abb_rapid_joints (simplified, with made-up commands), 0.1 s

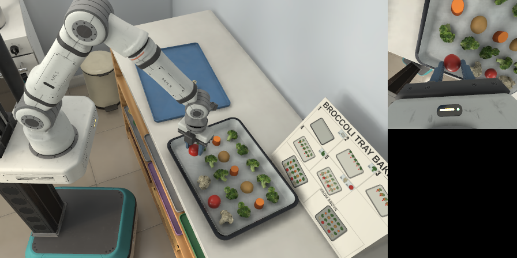R joints 4 29 111 1 40 -60, 550 -29 90, 0 1 -100, 83 -55 -1, 40. Torso joints 534. Base. Camera 514 -705 1030, 3 63 -78, 100 0 4
MoveAbsJ [3.5,29.1,111.5,0.5,39.8,-60.3], v10, fine, tool0;
g_MoveTo 40.5;
Set_torso [533.7];
Set_base [0.0,0.0,0.0];

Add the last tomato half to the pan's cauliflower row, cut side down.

MoveAbsJ [6.5,30.5,111.1,0.3,38.1,-63.1], v300, fine, tool0;
g_MoveTo 37.0;
Set_base [-0.2,0.0,0.0];
